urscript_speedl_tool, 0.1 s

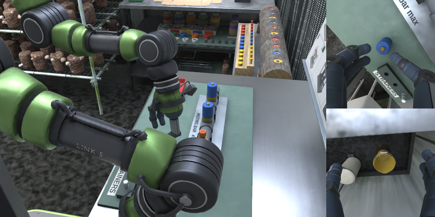R -42 530 294, 0 100 0, 98 0 -21, 126, tips 0 -75 146, 12 74 147, -12 74 147. L -20 526 643, -14 96 24, 50 27 -82, 32, tips 0 24 146, 12 -24 147, -12 -24 147. Base. Camera 617, -2 58 81, 100 4 0

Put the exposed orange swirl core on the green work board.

speedl(in_tool([0.000, 0.000, 0.000, 0.00, 0.00, 0.00]), a=5) # right
rq_move(0) # right
set_thumb([0.000, 0.000, 0.000]) # right
set_index([0.000, 0.000, 0.000]) # right
set_middle([0.000, 0.000, 0.000]) # right
speedl(in_tool([0.102, 0.128, -0.136, -0.55, -0.02, 0.02]), a=5) # left
rq_move(201) # left
set_thumb([0.000, -0.005, -0.010]) # left
set_index([0.000, 0.000, 0.000]) # left
set_middle([0.000, -0.013, -0.004]) # left
set_base([0.000, 0.000, 0.00])
